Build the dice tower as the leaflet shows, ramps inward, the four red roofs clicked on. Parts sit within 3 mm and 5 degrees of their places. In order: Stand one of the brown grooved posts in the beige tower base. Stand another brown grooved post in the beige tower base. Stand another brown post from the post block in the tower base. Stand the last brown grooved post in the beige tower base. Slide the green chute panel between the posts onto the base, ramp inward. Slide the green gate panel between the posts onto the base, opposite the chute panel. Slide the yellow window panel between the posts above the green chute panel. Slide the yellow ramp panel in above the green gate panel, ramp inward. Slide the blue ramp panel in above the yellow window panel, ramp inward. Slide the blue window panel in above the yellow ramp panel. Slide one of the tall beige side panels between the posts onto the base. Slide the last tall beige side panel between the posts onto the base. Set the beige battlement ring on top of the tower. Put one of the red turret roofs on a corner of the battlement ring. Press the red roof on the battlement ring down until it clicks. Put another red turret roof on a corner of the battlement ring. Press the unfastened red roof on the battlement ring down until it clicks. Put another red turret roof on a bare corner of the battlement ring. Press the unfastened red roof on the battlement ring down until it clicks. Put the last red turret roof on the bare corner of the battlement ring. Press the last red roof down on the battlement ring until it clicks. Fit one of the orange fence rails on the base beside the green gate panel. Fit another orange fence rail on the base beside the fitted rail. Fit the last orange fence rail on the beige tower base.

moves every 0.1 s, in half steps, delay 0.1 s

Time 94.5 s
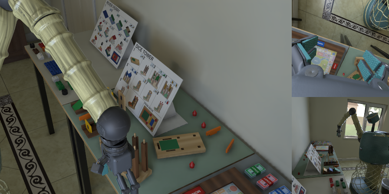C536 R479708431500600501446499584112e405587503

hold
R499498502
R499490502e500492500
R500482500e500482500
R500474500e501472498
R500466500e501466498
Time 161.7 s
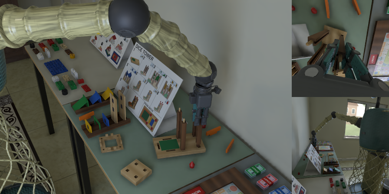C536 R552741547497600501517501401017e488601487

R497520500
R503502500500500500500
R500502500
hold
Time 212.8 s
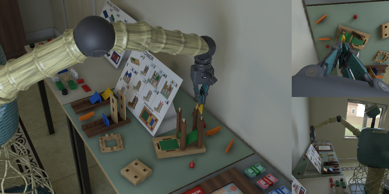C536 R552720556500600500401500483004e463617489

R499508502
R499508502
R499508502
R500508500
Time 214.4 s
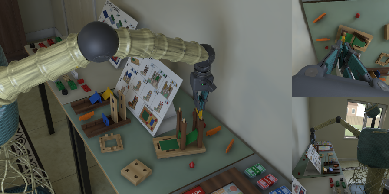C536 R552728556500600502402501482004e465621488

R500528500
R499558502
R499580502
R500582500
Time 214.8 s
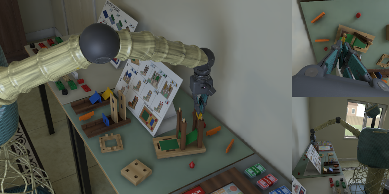C536 R552734556500600501402500482004e467624489

R500570500
R500554500
R498530499
hold
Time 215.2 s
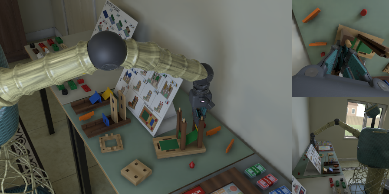C536 R552750556500600502402500482004e471631492

R497498500
hold
hold
R500500500500500500518
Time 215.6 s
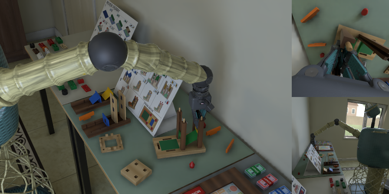C536 R552751556500600502402501482004e471631492

hold
hold
R499498502
R499494502
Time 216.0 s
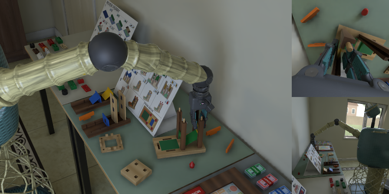C536 R552751556500600502402501482024e471631492

R499474502e496492492
R500450500e489480487
R500424500e482466487
R499408502e477458488
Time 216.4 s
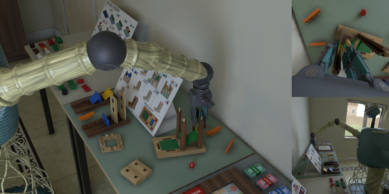C536 R552746556500600502402501482024e470629490

R498410503e478462489
R495422504
R477438508
R454454516500498500500
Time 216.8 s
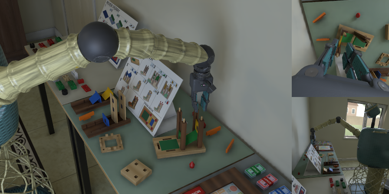C536 R552727556501600502402501482024e465620488

R424470536499494502500
R404486559499494502500
R398500574500494500500e477462521
R399510577500492500500e483468527
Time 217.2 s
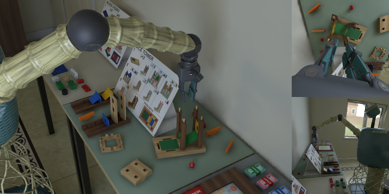C536 R539720561500600502402501479024e459610488

R401516576499492502500e486472539
R406520577499492502500e488476546
R406524580499492502500e491482553
R405526582502492501500
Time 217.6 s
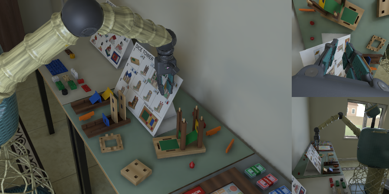C536 R517723578501600501403501474024e455603496

R406528580502492501500
R409530580502492501500
R411532581500490500500e494496572
R411536581499490502500
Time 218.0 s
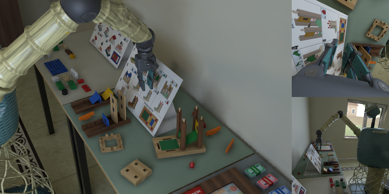C536 R494730598501600501405501468024e452600511

R411538581500492503500
R415538581502492501500
R415542581500492500500
R418546581500492500500e487516592
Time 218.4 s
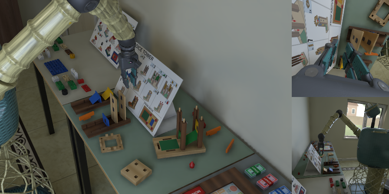C536 R475738616500600500408500461024e450600530

R422550582502492501500e488524591
R425554581502492501500e484530593
R432562579500494500500e484538595
R445564574501494498500
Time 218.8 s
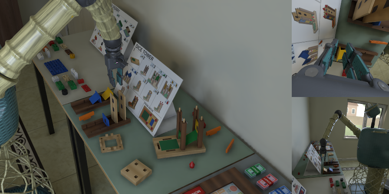C536 R457749634500600500410500456024e446605552

R469560552
R490550527502498501500
R503526510
R502508501
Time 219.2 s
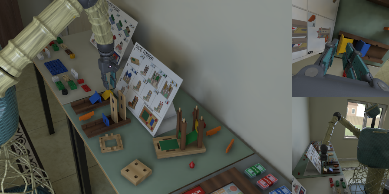C536 R449762646500600500412500453024e445614567

hold
hold
hold
hold
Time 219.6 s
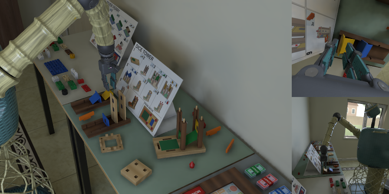C536 R449763646500600500412500453024e445615568

R501500498
R502500497
hold
hold
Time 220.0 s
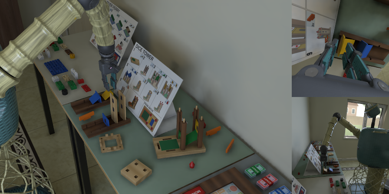C536 R450763646500600500412500453024e445615567

hold
R496510502501500496500
R494520501503500492500
R496520499
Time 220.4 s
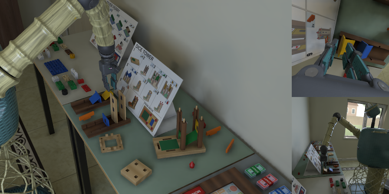C536 R450764645500600500412500453024e444614569

R498516499
hold
R500502500
hold
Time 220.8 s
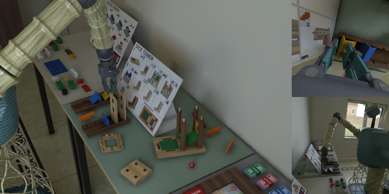C536 R449768645503600502412503453024e442615572

hold
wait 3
R499500502
hold
hold
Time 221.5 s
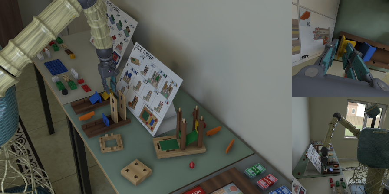C536 R449768646503600502412503453024e442615572

hold
R498500499500500500476
hold
hold
hold
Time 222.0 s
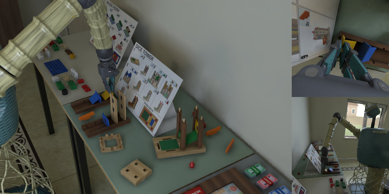C536 R449768646503600502412503453005e442615572

hold
hold
R500486500
R500462500
R509438492500510500500
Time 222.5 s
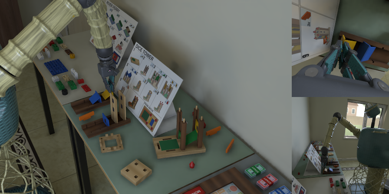C536 R449767646503600502412503453004e442614571

R525424473500528500500e494450448
R539424457500542500500
R548434446502554501500
R553446442499560502500
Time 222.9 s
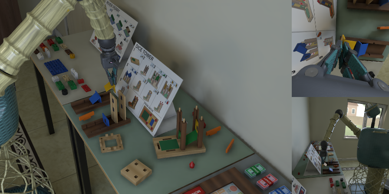C536 R455750639504600501403504475004e440604562

R553452442499560502500
R553458442499560502500
R552462444500560500500
R549464447500560500500e485472469
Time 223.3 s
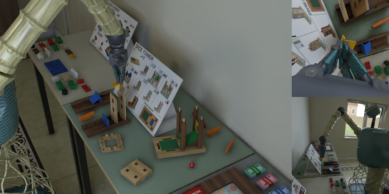C536 R467740626502600500402502522004e437594551

R548466448499560502500e489476472
R548468448499560502500e484478478
R546470447498560499500e483478483
R545470449498560499500e483480485
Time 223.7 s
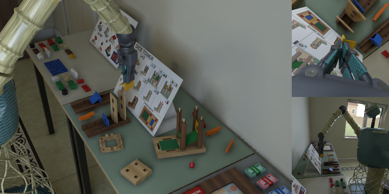C536 R478733614501600499423501563004e434589545

R545472449500558500500e484482488
R548474448500558500500e486484489
R548474448500560500500
R545476449500560500500
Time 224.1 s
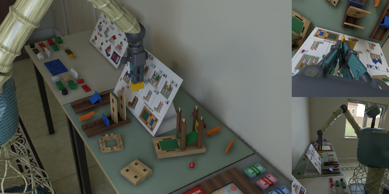C536 R488727602500600499459501591004e431585541

R545476449500560500500
R545478449500560500500
R546478447500560500500
R548478446500560500500
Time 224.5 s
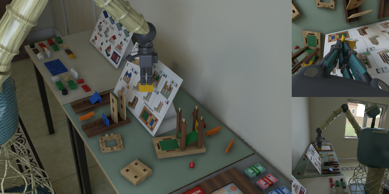C536 R498722591499600500504500600004e428582540

R549478447500560500500
R550480445498560499500
R550482442498560499500
R552482444501560498500e504504498
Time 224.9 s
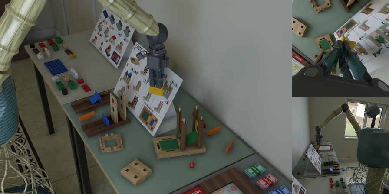C536 R509717579499600500549501587004e427582540

R553482442501560498500e510506497
R556486437498558499500e512510504
R559490434498558499500e517516507
R559498434500558500500
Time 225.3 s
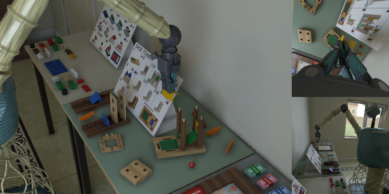C536 R522714565499600501583500556004e429583540

R559508434500556500500
R546522447498546499500
R527534470500528497500
R510530490500514497500
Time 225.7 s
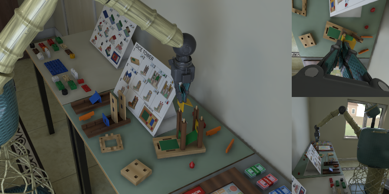C536 R533717552499600501598501521004e436589541

hold
hold
R497498500500500500500
R500500500
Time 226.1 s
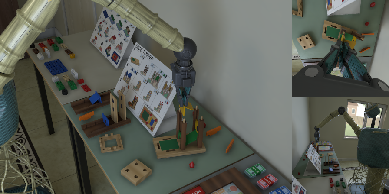C536 R534720552500600501599500517004e438591542

R500502500
R500504500
R499506502
R499506502501500498500
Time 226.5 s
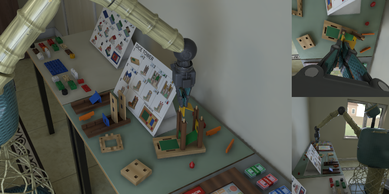C536 R534720551500600502599500517004e438591541

R500506500
R500508500
R499510502
R499510502
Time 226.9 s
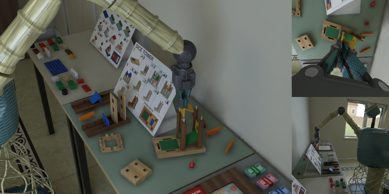C536 R534722551501600502599499517004e438592541

R498508499
R498508499
R500508500
R499508502
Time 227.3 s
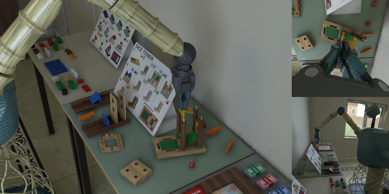C536 R534725551500600502599499517004e439592541

R499508502
R500510500
R500510500
R500510500
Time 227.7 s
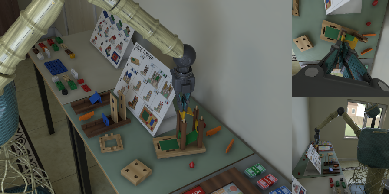C536 R534727551500600502599499517004e440593542

R497506500
R497502500
hold
hold
R500530500
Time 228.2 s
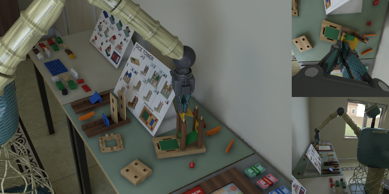C536 R534728551501600502599499517004e441594542

R500560500
R502580501
R500582500
R497570500
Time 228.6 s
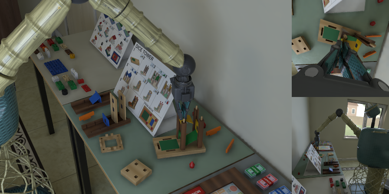C536 R534739552500600502599500517004e446600543

R499554502
R500530500
hold
hold
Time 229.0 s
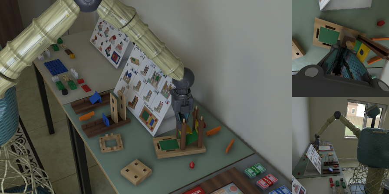C536 R534751552500600502599499517004e451606544

R497498500
hold
hold
hold
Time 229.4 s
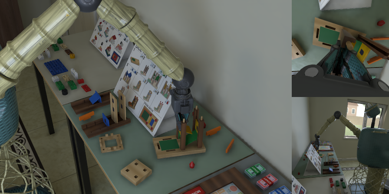C536 R534751552501600502599499517004e451606543

R500500500498500499518
R500500500
R499500502500500500500
hold
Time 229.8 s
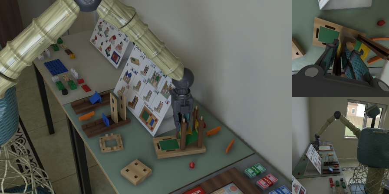C536 R534751552501600501599499517024e451606544

R498482499
R500456500
R500428500e472460487
R500408500
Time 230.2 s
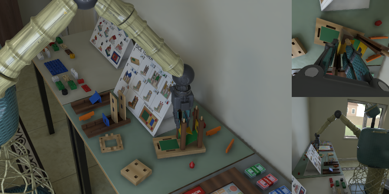C536 R534747551501600502599499517024e449604544

R488410509500492500500
R471428526500480500500
R451450543500464500500
R433468557499450502500
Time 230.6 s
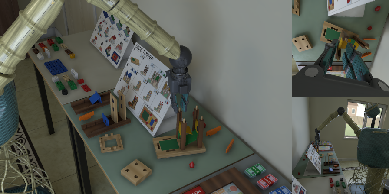C536 R531729554501600502597498524024e440593542

R425482564499442502500
R427490565500440500500
R431496563500440500500
R434502559500440503500
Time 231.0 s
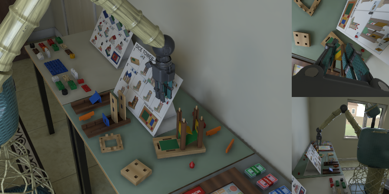C536 R513724569501600502575498566024e430585541

R436504557500438503500
R437506555499438502500e492490484
R438506554500440500500e495492486
R439508552502440501500
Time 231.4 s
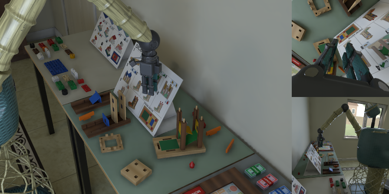C536 R499725582500600501536499593024e427581540

R440510550502440501500
R443512550500440500500
R443512550500440500500
R443512550499440502500
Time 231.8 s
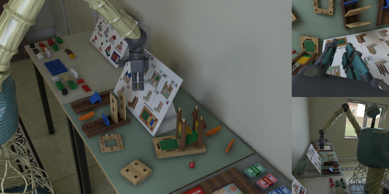C536 R486727593500600501490499600024e426580539

R444514548499440502500
R443516547502442501500
R442518549502442501500
R443518550500440500500e515514506
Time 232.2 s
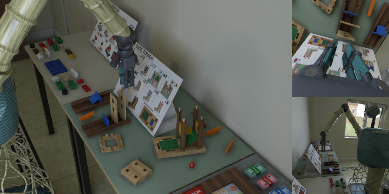C536 R474730604499600501447499585024e427581540

R443520550500440500500
R443522550502440501500
R442524549502440501500
R442526549500440500500
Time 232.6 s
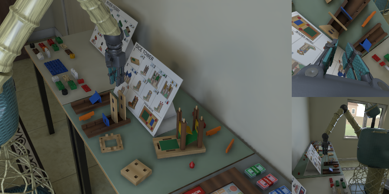C536 R461735615499600500414499552024e430585543

R440530550500440500500
R439534552500440500500
R440542550502440501500
R440548550502440501500
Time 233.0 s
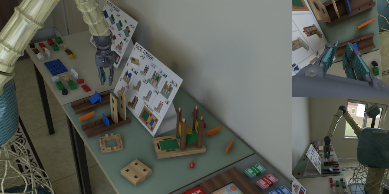C536 R448742626500600500400500508024e432590551

R444556548500440500500e520546550
R448568544500442500500
R461572533502452501500
R480564517503466500500
